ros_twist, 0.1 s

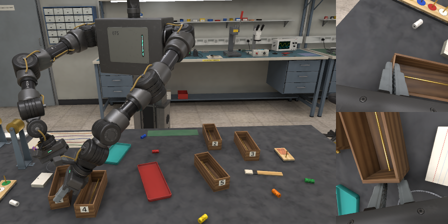R 560 -107 24, -10 41 -91, 49 -77 -40, 21. L 729 4 46, 36 -56 -74, -84 -54 0, 3. Base. Camera 1261 596 635, -87 -31 -37, -33 94 -2

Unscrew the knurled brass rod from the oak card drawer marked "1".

right_twist: {linear: {x: 0.001, y: 0.008, z: 0.001}, angular: {x: -0.23, y: -0.14, z: 0.01}}
right_gripper: {position: 0.000}
left_twist: {linear: {x: 0.000, y: 0.000, z: 0.000}, angular: {x: 0.00, y: 0.00, z: 0.00}}
left_gripper: {position: 0.000}
cmd_vel: {linear: {x: 0.000, y: 0.000}, angular: {z: 0.00}}
